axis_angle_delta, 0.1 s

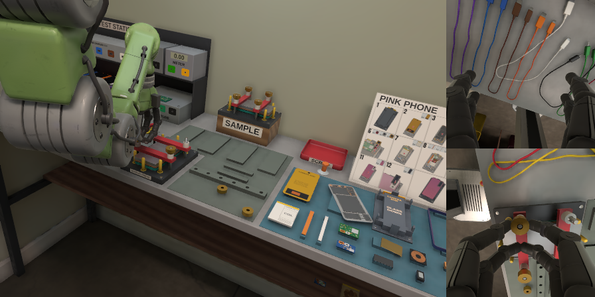R 464 38 82, 0 0 -100, 100 7 0, 20, tips 19 -18 146, 18 18 146, -18 6 142, -18 -6 142. L 496 480 146, 0 0 -100, 50 -87 0, 126, tips 18 74 147, 18 -74 147, -18 -74 147, -18 74 147. Base. Camera -122 -545 498, 77 43 -46, 54 -84 11

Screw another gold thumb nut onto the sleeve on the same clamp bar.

right position: -0.9 0.2 0.0; rotation: 0.00 0.00 -1.00 29.0; gripper: 0.5; thumb: 0.0 1.7 -0.6; index: 0.1 -2.2 -1.0; middle: 0.0 -0.9 -0.5; ring: 0.0 0.9 -0.5
left position: 0.0 0.0 0.0
base: 0.0 0.0 0.0
